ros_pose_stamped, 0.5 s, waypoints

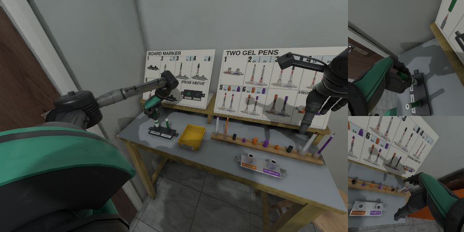R 596 33 227, 0 0 -100, 100 0 0, 96, tips 15 -12 123, 21 106 124, 4 106 125, -13 107 122, -28 104 102. L 425 565 101, 1 0 -100, 61 -80 0, 10, tips 17 -34 124, 24 -57 125, 7 -61 126, -10 -43 56, -22 -42 51. Base. Camera 128 65 493, 53 62 -58, 71 -70 -10
right_pose: {position: {x: 0.5957, y: 0.0325, z: 0.2272}, orientation: {x: 0.707, y: 0.707, z: 0.000, w: 0.000}}
right_gripper: {position: 0.0960}
right_thumb: {thumb_x: 0.0149, thumb_y: -0.0120, thumb_z: 0.1231}
right_index: {index_x: 0.0211, index_y: 0.1056, index_z: 0.1242}
right_middle: {middle_x: 0.0039, middle_y: 0.1063, middle_z: 0.1253}
right_ring: {ring_x: -0.0126, ring_y: 0.1067, ring_z: 0.1216}
right_little: {little_x: -0.0282, little_y: 0.1043, little_z: 0.1022}
left_pose: {position: {x: 0.4247, y: 0.5646, z: 0.1005}, orientation: {x: -0.948, y: -0.319, z: -0.006, w: 0.000}}
left_gripper: {position: 0.0104}
left_thumb: {thumb_x: 0.0166, thumb_y: -0.0340, thumb_z: 0.1240}
left_index: {index_x: 0.0238, index_y: -0.0574, index_z: 0.1250}
left_middle: {middle_x: 0.0066, middle_y: -0.0614, middle_z: 0.1256}
left_ring: {ring_x: -0.0100, ring_y: -0.0428, ring_z: 0.0560}
left_little: {little_x: -0.0217, little_y: -0.0417, little_z: 0.0510}
base: {forward: 0.0000, left: 0.0000, turn_left: 0.000}

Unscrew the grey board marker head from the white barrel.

right_pose: {position: {x: 0.5956, y: 0.0325, z: 0.2272}, orientation: {x: 0.707, y: 0.707, z: 0.000, w: 0.000}}
left_pose: {position: {x: 0.4243, y: 0.5642, z: 0.1013}, orientation: {x: -0.937, y: -0.350, z: -0.002, w: 0.002}}
left_gripper: {position: 0.0000}
left_thumb: {thumb_x: 0.0146, thumb_y: -0.0500, thumb_z: 0.1180}
left_index: {index_x: 0.0228, index_y: -0.0514, index_z: 0.1230}
left_middle: {middle_x: 0.0056, middle_y: -0.0494, middle_z: 0.1206}
left_ring: {ring_x: -0.0101, ring_y: -0.0430, ring_z: 0.0558}
left_little: {little_x: -0.0212, little_y: -0.0410, little_z: 0.0512}
